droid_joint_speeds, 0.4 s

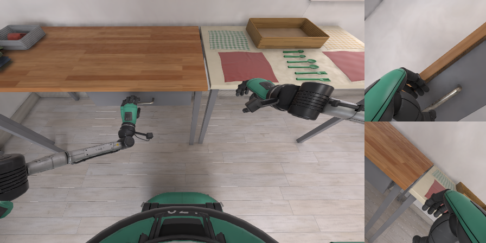R joints 76 83 -85 136 28 -50 67, 467 -223 898, 25 4 -97, 95 16 25, 53, tips 15 13 125, 21 81 126, 4 81 126, -13 81 122, -28 83 109. L joints 44 44 -87 78 -72 -63 140, 593 230 731, 86 1 -51, -51 1 -86, 37, tips 15 -21 124, 21 -73 125, 4 -73 126, -13 -73 122, -27 -75 109. Torso joints 230. Base. Head 0 49. Camera 137 0 1268, 55 0 -84, 0 -100 0

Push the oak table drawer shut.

[0.00, 0.00, 0.00, 0.00, 0.00, 0.00, 0.00, 0.33, -0.001, -0.014, 0.000, 0.000, 0.013, 0.000, 0.000, 0.014, 0.000, 0.000, 0.014, 0.000, 0.000, 0.009, 0.000, -0.07, 0.28, 0.04, 0.51, 0.14, -0.04, -0.26, 0.51, 0.000, 0.015, 0.000, -0.001, -0.014, -0.002, 0.000, -0.015, 0.000, 0.000, -0.016, 0.000, 0.000, -0.016, 0.000, 0.000, 0.000, 0.000, 0.000, 0.00, 0.00]
